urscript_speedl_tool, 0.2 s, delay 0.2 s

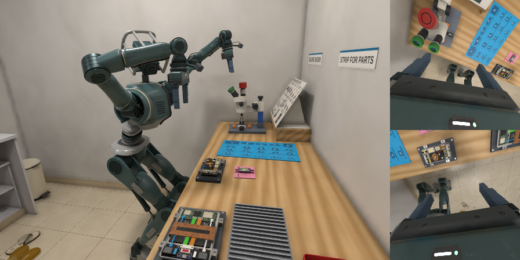R -61 152 885, 0 100 0, -23 0 -97, 110. L 226 61 1464, 17 99 -2, -7 -1 -100, 110. Base. Camera 484, -1 29 96, 100 5 0

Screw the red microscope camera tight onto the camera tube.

halt
